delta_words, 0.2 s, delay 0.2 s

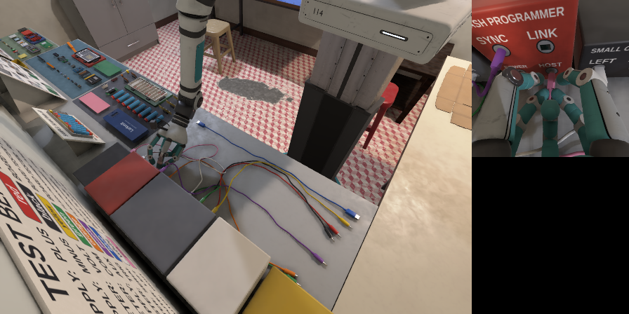R -280 627 443, -42 55 -72, -12 75 65, 23, tips 0 -29 147, 27 -9 146, 5 7 147, 12 -17 93, -9 -3 147. Base. Camera 669, -2 80 60, 100 3 0

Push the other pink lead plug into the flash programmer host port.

R left 3 up 1 near 3 close 15t500500500i500500500m496496496r500500500l503501498
